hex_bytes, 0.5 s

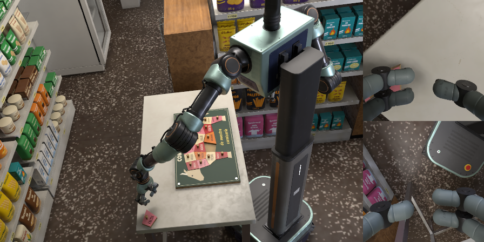R 332 1476 1606, -1 100 -6, -34 -6 -94, 18, tips 0 -18 129, 12 17 131, -12 17 130. L -336 1496 1007, 0 100 -1, 64 1 77, 18, tips 0 18 129, 12 -17 131, -12 -17 131. Base. Camera 2375, -9 70 71, 99 12 0

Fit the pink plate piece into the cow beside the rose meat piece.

800800800800800800DB380080080080080080080080080063F51F86D7DE8127FCDB7800800800800800800800800800800800800
